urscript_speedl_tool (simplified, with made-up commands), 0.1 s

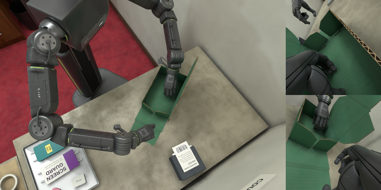R 39 872 188, 13 99 9, 84 -15 52, 32, tips 13 9 95, 13 71 97, 5 37 62, -8 34 55, -18 33 50. L 162 934 439, 13 99 -5, 29 1 96, 40, tips 13 -14 104, 18 -65 105, 3 -66 105, -11 -66 102, -23 -68 91. Base. Camera 950, 2 92 40, 100 -3 0

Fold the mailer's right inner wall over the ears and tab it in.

right: speedl(in_tool([-0.016, -0.028, 0.073, 0.02, -0.01, 0.04]), a=5)
right: rq_move(203)
right: set_thumb([0.005, 0.084, -0.008])
right: set_index([0.011, -0.089, -0.017])
right: set_middle([0.000, 0.003, -0.023])
right: set_ring([0.000, 0.000, -0.022])
right: set_little([0.009, 0.000, -0.014])
left: speedl(in_tool([0.000, 0.000, 0.000, 0.00, 0.00, 0.00]), a=5)
left: rq_move(118)
left: set_thumb([0.000, 0.000, 0.000])
left: set_index([0.000, 0.000, 0.000])
left: set_middle([0.000, 0.000, 0.000])
left: set_ring([0.000, 0.000, 0.000])
left: set_little([0.000, 0.000, 0.000])
set_base([0.000, 0.000, 0.00])
